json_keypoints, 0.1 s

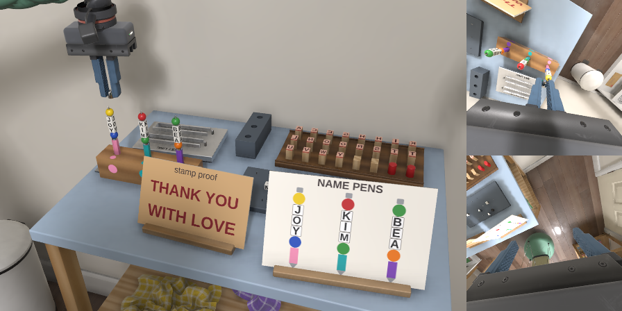R 717 -255 327, 0 0 -100, 0 -100 0, 110. L 714 442 192, 0 0 -100, -40 92 0, 12. Camera 154 -184 553, 71 46 -54, 52 -85 -3
{"right": {"points": [717.7, -254.3, 447.5, 717.5, -189.5, 327.4, 717.5, -319.5, 327.6]}, "left": {"points": [713.9, 442.1, 311.8, 707.2, 456.6, 191.8, 719.9, 427.5, 191.8]}}

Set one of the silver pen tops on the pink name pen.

{"right": {"points": [717.9, -253.7, 447.9, 717.6, -188.9, 327.9, 717.6, -318.9, 328.0]}, "left": {"points": [712.2, 455.2, 310.7, 707.0, 463.9, 190.7, 716.5, 446.0, 190.7]}}
